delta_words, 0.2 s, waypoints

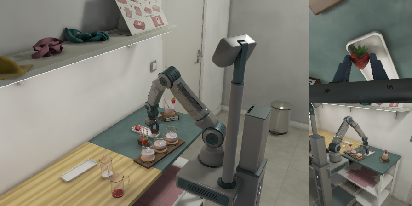R -17 975 1686, 7 97 24, -85 19 -50, 35. Base. Camera 1015, -1 42 91, 100 2 0

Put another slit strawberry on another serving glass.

R right 4 up 29 near 9 tipnear 4 cw 4 tipright 2 close 1
